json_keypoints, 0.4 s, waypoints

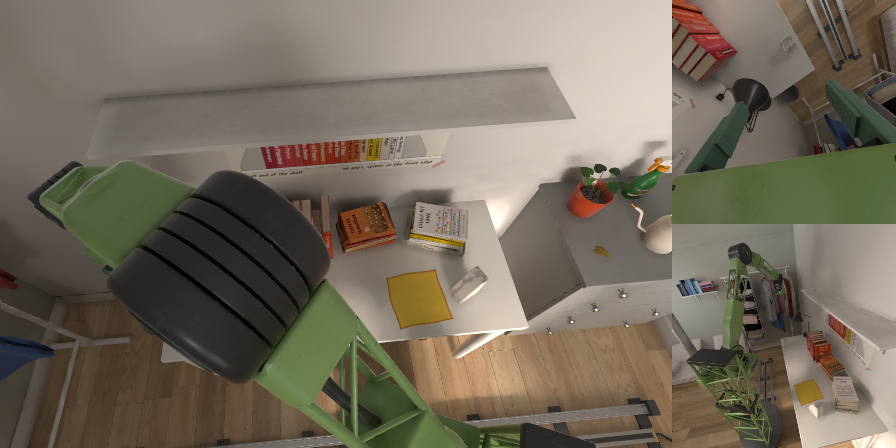R 781 -211 1364, 0 0 -100, 0 100 0, 104. Base. Camera 274 -17 2093, 16 -47 -87, -96 -29 -2
{"arm": {"points": [780.5, -211.7, 1484.2, 780.6, -273.5, 1364.1, 780.5, -149.5, 1364.3]}, "base": [0.0, 0.0, 0.000]}

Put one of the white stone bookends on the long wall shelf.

{"arm": {"points": [780.4, -211.8, 1484.2, 780.4, -273.8, 1364.2, 780.4, -149.8, 1364.2]}, "base": [-2.0, 0.4, -0.187]}
